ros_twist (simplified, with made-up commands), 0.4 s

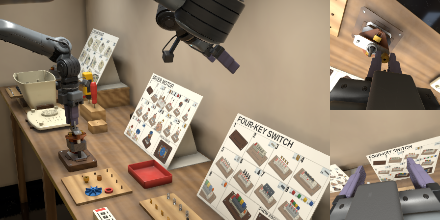R 471 -281 476, 74 -16 -65, -28 -95 -10, 94. L 376 380 156, -1 -1 -100, -10 99 -1, 19. Base. Camera -417 -1061 720, 63 72 -31, 75 -66 0

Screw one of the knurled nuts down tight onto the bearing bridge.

right_twist: {linear: {x: 0.000, y: 0.000, z: 0.000}, angular: {x: 0.00, y: 0.00, z: 0.00}}
right_gripper: {position: 0.094}
left_twist: {linear: {x: 0.000, y: 0.002, z: 0.000}, angular: {x: 0.01, y: 0.00, z: -2.00}}
left_gripper: {position: 0.000}
cmd_vel: {linear: {x: 0.000, y: 0.000}, angular: {z: 0.000}}
